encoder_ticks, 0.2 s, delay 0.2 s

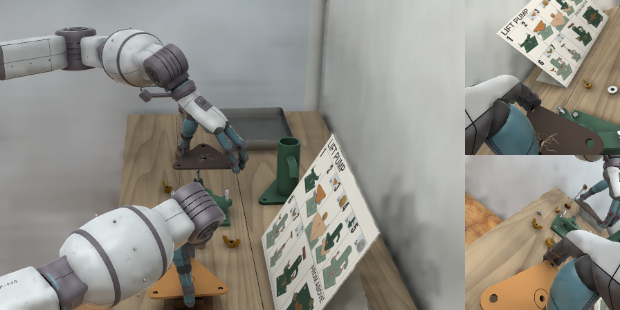R joints 99 60 -62 101 109 -72 -60, 702 -246 51, 6 5 -100, -5 100 5, 119, tips 22 -18 149, 31 132 152, 6 134 153. L joints 116 51 -75 112 65 -66 29, 773 125 130, 7 4 -100, -84 54 -4, 119, tips 21 17 150, 30 -133 151, 6 -134 153. Torso joints 284. Base. Camera 671 -1567 944, 8 90 -43, 100 -9 1
3174,2728,1345,3198,3294,1229,1364,119,22,-18,149,31,132,152,6,134,153,3363,2623,1198,3322,2786,1296,2381,119,21,17,150,30,-133,151,6,-134,153,284,0,0,2048

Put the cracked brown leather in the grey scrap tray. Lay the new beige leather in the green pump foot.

3215,2655,1331,3212,3254,1234,1461,116,21,-17,149,29,128,153,7,131,153,3350,2692,1207,3248,2862,1353,2236,116,20,15,150,29,-129,153,7,-130,153,283,0,0,2048
